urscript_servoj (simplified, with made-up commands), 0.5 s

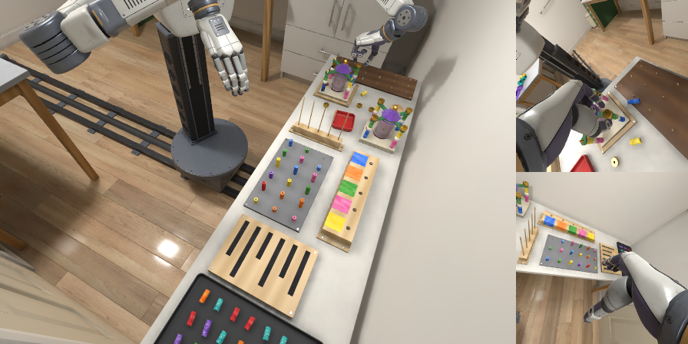R joints 91 46 -69 123 -114 97 -110, 503 -149 1088, 0 0 -100, 100 0 0, 96, tips 15 -12 123, 21 106 124, 4 106 125, -13 107 122, -28 104 102. L joints 91 50 -101 62 110 -115 -156, 513 423 926, 0 0 -100, 98 19 0, 14, tips 15 -26 125, 15 -68 125, 7 -43 74, -10 -40 66, -22 -39 59. Torso joints 673. Base. Camera 1014 -471 1517, -44 38 -81, 61 79 4
right: servoj([1.5828, 0.8072, -1.2100, 2.1399, -1.9932, 1.6944, -1.9143])
right: rq_move(0)
right: set_thumb([0.015, -0.012, 0.123])
right: set_index([0.021, 0.106, 0.124])
right: set_middle([0.004, 0.106, 0.125])
right: set_ring([-0.013, 0.107, 0.122])
right: set_little([-0.028, 0.104, 0.102])
left: servoj([1.5805, 0.8699, -1.7690, 1.0758, 1.9278, -2.0007, -2.7155])
left: rq_move(217)
left: set_thumb([0.015, -0.026, 0.125])
left: set_index([0.015, -0.068, 0.125])
left: set_middle([0.007, -0.043, 0.074])
left: set_ring([-0.010, -0.040, 0.066])
left: set_little([-0.022, -0.039, 0.059])
set_torso([0.673])
set_base([0.000, 0.000, 0.0000])

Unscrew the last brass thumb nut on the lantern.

left: servoj([1.5669, 0.8676, -1.7696, 1.0771, 1.9152, -1.9866, -2.7229])
left: rq_move(221)
left: set_thumb([0.015, -0.029, 0.125])
left: set_index([0.015, -0.066, 0.125])
left: set_ring([-0.010, -0.040, 0.065])
left: set_little([-0.021, -0.039, 0.059])
set_base([0.000, 0.000, 0.0002])
